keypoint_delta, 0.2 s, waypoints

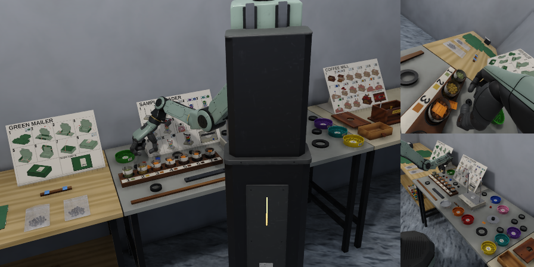R -326 868 1644, -1 100 -4, -94 -3 -35, 21, tips 22 28 129, 23 83 131, 8 52 89, -14 48 80. Base. Camera 957, -3 42 91, 100 6 0

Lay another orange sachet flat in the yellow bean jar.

R500500500496500498504500502t500501500i500500500m500500499r500500500 B500500500
